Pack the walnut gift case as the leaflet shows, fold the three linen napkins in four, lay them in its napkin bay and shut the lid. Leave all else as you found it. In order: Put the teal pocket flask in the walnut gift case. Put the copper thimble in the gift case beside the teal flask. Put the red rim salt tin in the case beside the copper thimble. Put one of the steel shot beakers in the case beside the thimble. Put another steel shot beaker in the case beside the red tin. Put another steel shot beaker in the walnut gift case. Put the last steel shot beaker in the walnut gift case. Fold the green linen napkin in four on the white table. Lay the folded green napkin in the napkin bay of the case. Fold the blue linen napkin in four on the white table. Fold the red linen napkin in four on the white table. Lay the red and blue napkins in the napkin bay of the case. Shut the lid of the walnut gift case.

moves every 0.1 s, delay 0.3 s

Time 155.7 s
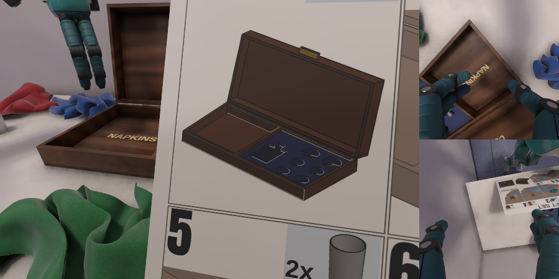C528 R608431246500600501404500530126t500425646i512574647m488574647e594403178 L440517345501600500443500582058t500538645i512464646m488463647e389456289 E517529

L450500504
L450501503
L450502503
L449501504
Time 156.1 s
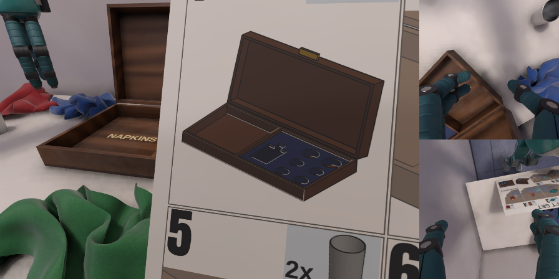C528 R608431246500600501404500530126t500425646i512574647m488574647e594403178 L418517346500600500443500582058t500538645i512464646m488463647e381454281 E517529

L449500504
L453503503
L457507503
L468513502
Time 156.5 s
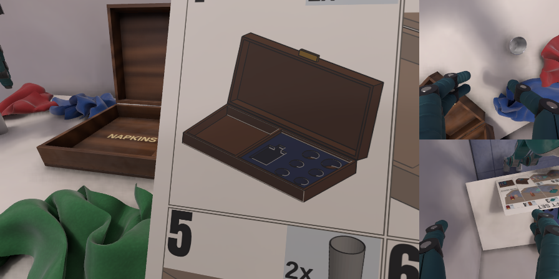C529 R608432247500600501405500530126t500425646i512574647m488574647e593403179 L396518350500600500443500582058t500538645i512464646m488463647e376454278 E517529

L482519502
L493520501
L498515500
L500508500
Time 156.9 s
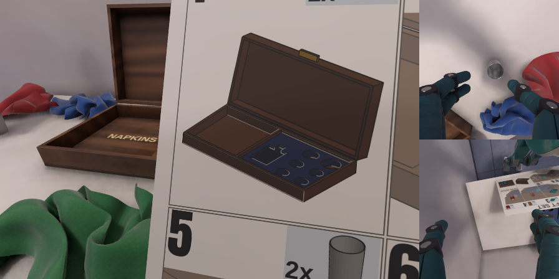C529 R608432247500600501405500530126t500425646i512574647m488574647e593403179 L382523351500600500443500582058t500538645i512464646m488463647e374456277 E517529

hold
hold
hold
L500502501
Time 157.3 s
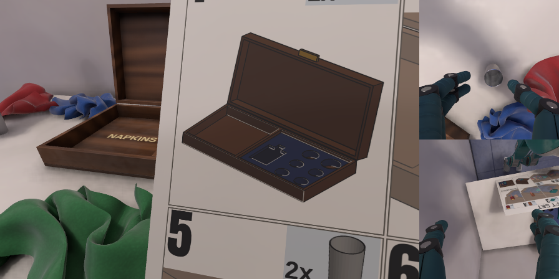C529 R608432247500600501405500530126t500425646i512574647m488574647e593403179 L382528351500600500443500582058t500538645i512464646m488463647e375458277 E517529

L499505503
L499510505
L499514507
L499517505
L499518502
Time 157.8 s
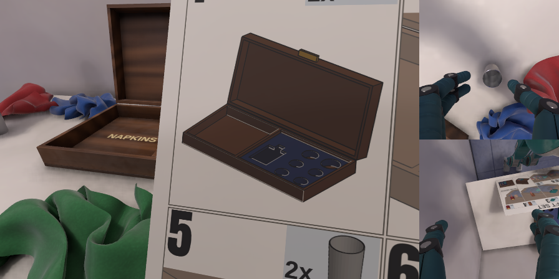C529 R608432247500600501405500530126t500425646i512574647m488574647e593403179 L381530352500600500443500582058t500538645i512464646m488463647e375459279 E517529

L500514500
L500508500
L500503500
hold
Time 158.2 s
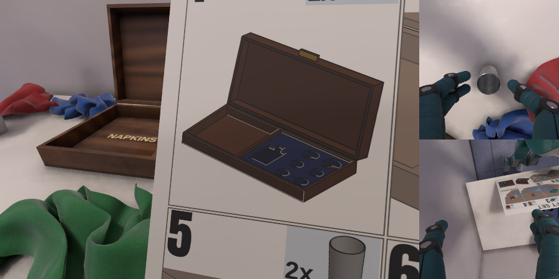C529 R608432247500600501405500530126t500425646i512574647m488574647e593403179 L381537353500600500443500582058t500538645i512464646m488463647e377462281 E517529

hold
L500500500t500492500i500508500m500509500
Lt500488500i500512500m500512500
Lt500488500i500512500m500512500
Lt500498500i500501500m500502499
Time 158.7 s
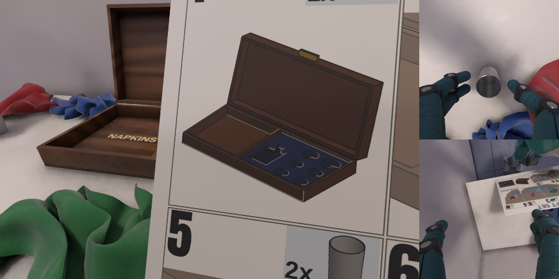C529 R608432247500600501405500530126t500425646i512574647m488574647e593403179 L381538353500600500443500582057t500538645i512464646m488463647e377463281 E517529

Lt500495499i500503500m500504499
Lt500496500i500503500m500504500
Lt500495500i500505500
Lt500501500i500501500m500500501
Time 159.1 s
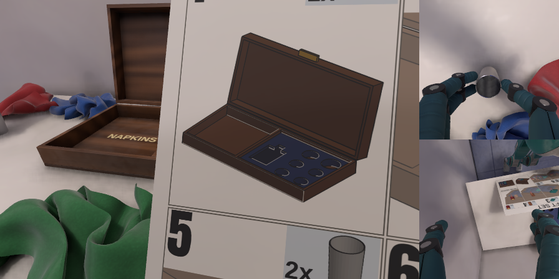C529 R608432247500600501405500530126t500425646i512574647m488574647e593403179 L381538353500600500443500582036t500527646i512474646m488474647e377463281 E517529

Lt500496499i500502500m500503499
Lt500491497i500505498m500506497
Lt500488496i500507498m500508497
Lt500490497
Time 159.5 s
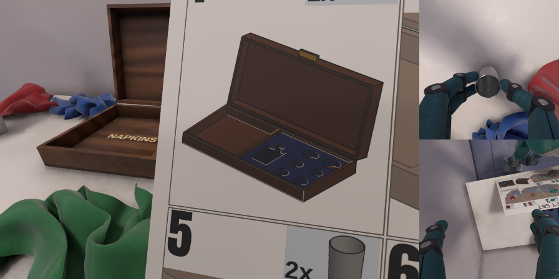C529 R608432247500600501405500530126t500425646i512574647m488574647e593403179 L381538353500600500443500582032t500525646i512476647m488476647e377463281 E517529

Lt500490497i500508498m500508498
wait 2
L500497500
L500492500
L500484500
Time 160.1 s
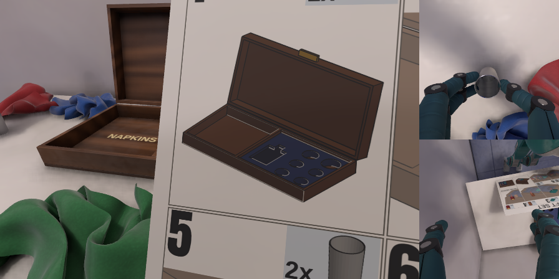C529 R608432247500600501405500530126t500425646i512574647m488574647e593403179 L381538353500600500443500582029t500523645i512477646m488476646e377463281 E517529

L500477500
L502469500
L506465499
L516466498
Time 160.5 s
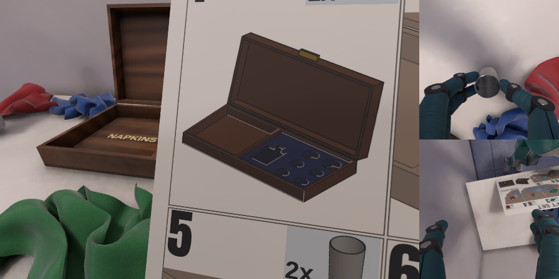C529 R608432247500600501405500530126t500425646i512574647m488574647e593403179 L381532353500600500443500582029t500523645i512477646m488476646e376460280 E517529

L528472496
L540483495e503490501
L546493494e504493502
L549498493e506497506
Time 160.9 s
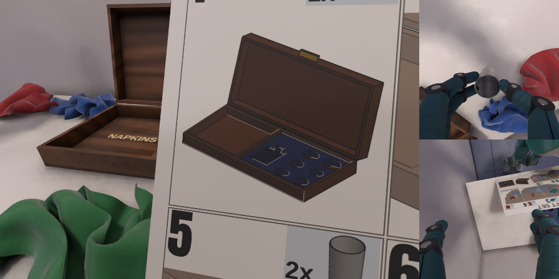C529 R608432247500600501405500530126t500425646i512574647m488574647e593403179 L388518352500600500443500582029t500523645i512477646m488476646e376455279 E517529

L550499493
L550501492
L549500493
L549500493
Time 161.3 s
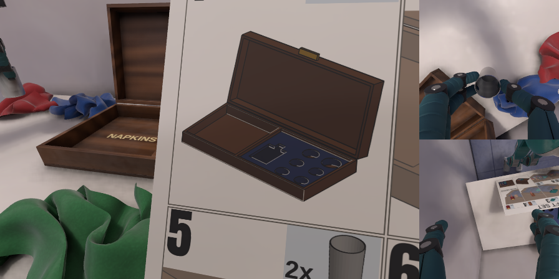C528 R608431246500600501404500530126t500425646i512574647m488574647e594403178 L409515347500600500443500582029t500523645i512477646m488476646e379453279 E517529

L550500493
L550500493
L549500493
L549500492500500499500e522500517
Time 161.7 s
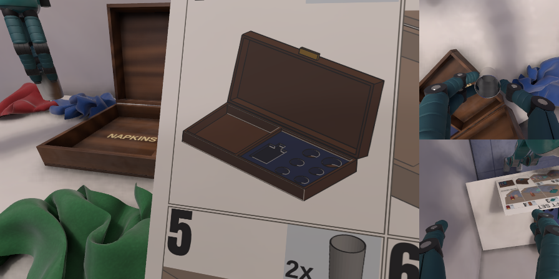C528 R608431246500600501404500530126t500425646i512574647m488574647e594403178 L430515344500600500443500582029t500523645i512477646m488476646e385454285 E517529

L550499492
L549500493
L549500493
L549500493
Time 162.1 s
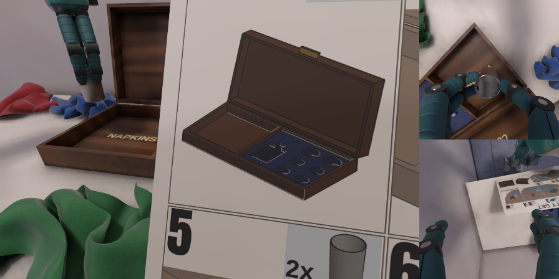C528 R608431246500600501404500530126t500425646i512574647m488574647e594403179 L452515341500600500443500582029t500523645i512477646m488476646e395455293 E517529

L550500493
L549500493
L549500493
L549500493
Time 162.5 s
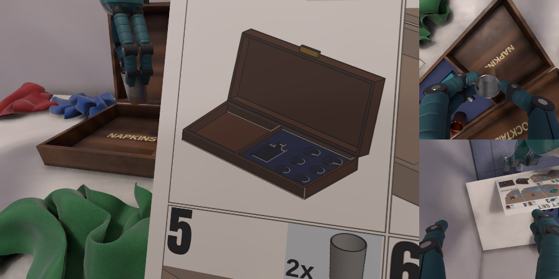C528 R608431246500600501404500530126t500425646i512574647m488574647e594403179 L473515338500600500443500582029t500523645i512477646m488476646e408456300 E517529

L550499492
L549500492
L549500493
L545503494
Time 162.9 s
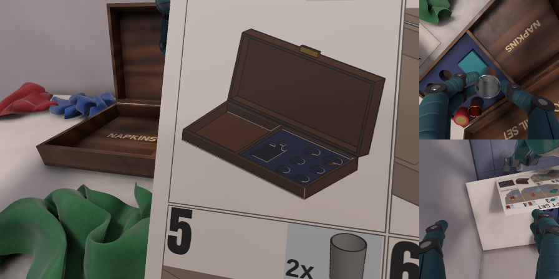C528 R608431246500600501404500530126t500425646i512574647m488574647e594403179 L495515334500600499443501582029t500523645i512477646m488476646e426457305 E517529

L539505494
L526513496
L513518498
L504517500
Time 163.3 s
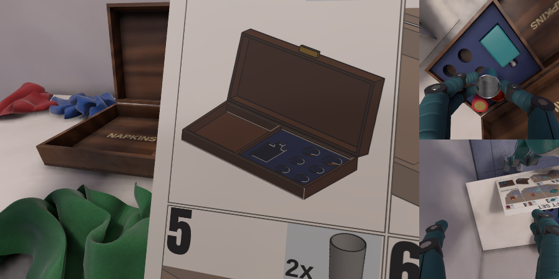C528 R608431246500600501404500530126t500425646i512574647m488574647e594403179 L514516331500600499443501582029t500523645i512477646m488476646e444459306 E517529

L501511500
hold
hold
L500500500
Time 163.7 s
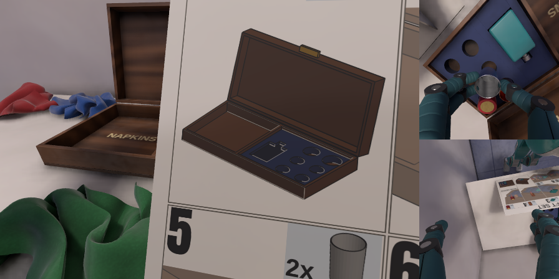C528 R608431246500600501404500530126t500425646i512574647m488574647e594403179 L518523331500600499443501582029t500523645i512477646m488476646e447462306 E517529

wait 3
L499503500
L499506500
L499510501e500501499
L499513501
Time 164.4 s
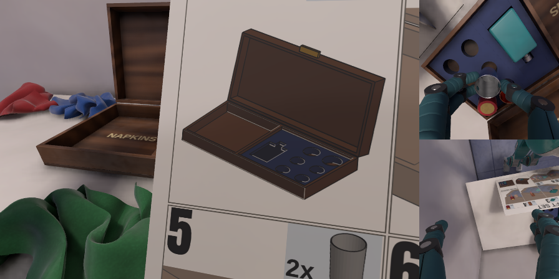C528 R608431246500600501404500530126t500425646i512574647m488574647e594403179 L518523331500600500443501582029t500523645i512477646m488476646e447463306 E517529

L499513500
L499512499
L500509500
L500509500
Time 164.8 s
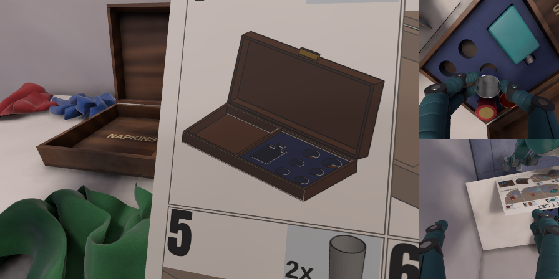C528 R608431246500600501404500530126t500425646i512574647m488574647e594403178 L517528331500600500443501582029t500523645i512477646m488476646e447464305 E517529

L500510500
L500509500
L500508500
L500506500
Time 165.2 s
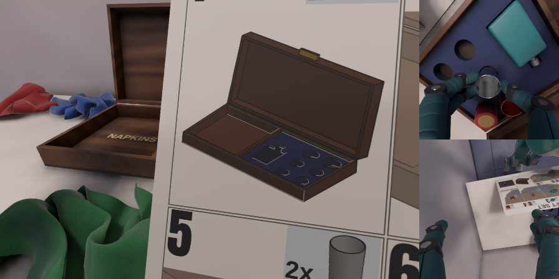C528 R608431246500600501404500530126t500425646i512574647m488574647e594403178 L517532331500600499443501582029t500523645i512477646m488476646e447467305 E517529

L500504500
L500501500
hold
hold
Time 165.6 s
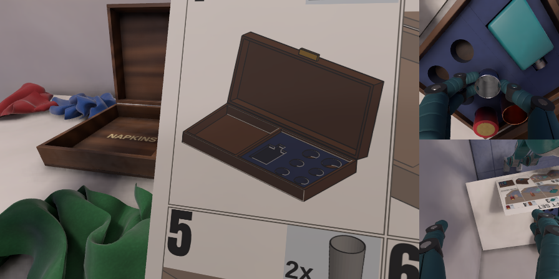C528 R608431246500600501404500530126t500425646i512574647m488574647e594403178 L517536331500600500443501582029t500523645i512477646m488476646e447468305 E517529

Lt500495499i500504499m500504499
Lt500500501i500500501m500501500
Lt500501500i500498500m500498500
Lt500502500i500497500m500497500
Lt500503499i500496499m500496500
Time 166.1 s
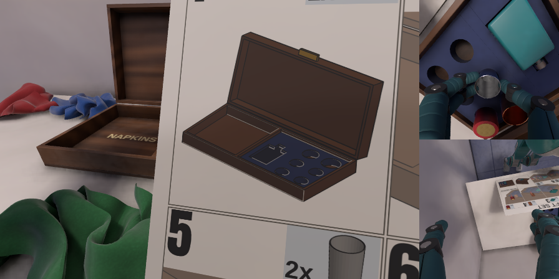C528 R608431246500600501404500530126t500425646i512574647m488574647e594403178 L517536331500600500443501582031t500524645i512477646m488476646e447468306 E517529

Lt500505500i500496500m500495500
Lt500505500i500496500m500497500
hold
hold
hold
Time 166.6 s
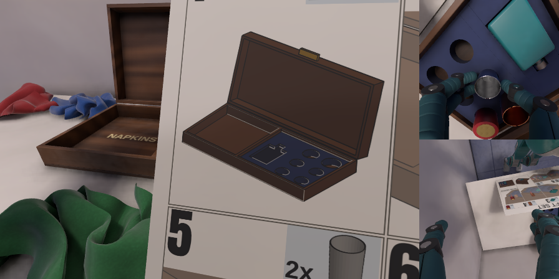C528 R608431246500600501404500530126t500425646i512574647m488574647e594403178 L517536331500600500443501582040t500528645i512472646m488471646e447468305 E517529

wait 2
L500497500t500507500i500493500m500493500
L500492500
L500485500t500506500
L500479500m500497500
L499475500
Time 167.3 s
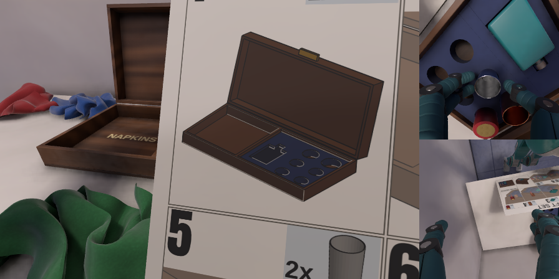C528 R608431246500600501404500530126t500425646i512574647m488574647e594403178 L517535331500600500443501582050t500534645i512467646m488467646e447467306 E517529

L496473499
L487474497
L475478495
L464486492
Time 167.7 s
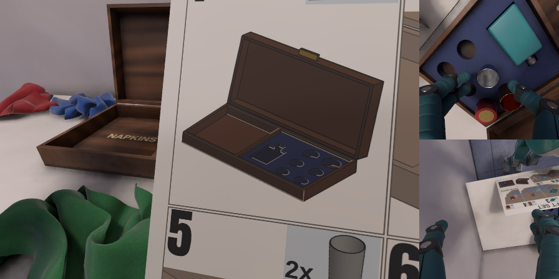C528 R608431246500600501404500530126t500425646i512574647m488574647e594403178 L517525331500600500443501582057t500538645i512464646m488463646e446462306 E517529

L456495490
L452499489
L452499489
L453499489
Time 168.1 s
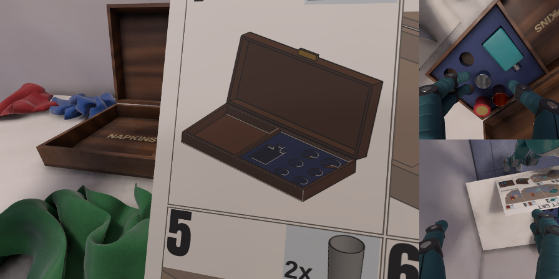C529 R608432247500600501404500529126t500425646i512574647m488574647e594404180 L504519329501600500442500582057t500538645i512464646m488463646e429459305 E517529

L453499489
L452499489
L452499489
L453500488
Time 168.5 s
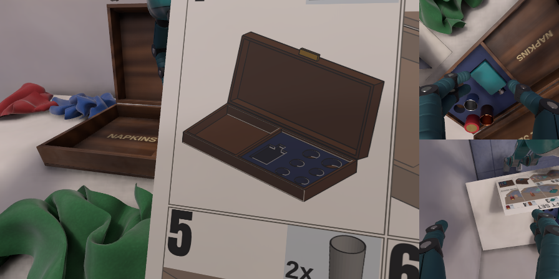C528 R608431246500600501404500530126t500425646i512574647m488574647e594403178 L484517324501600500443500582057t500538645i512464646m488463646e410456300 E517529

L453500488
L453499488
L453499487
L453500486
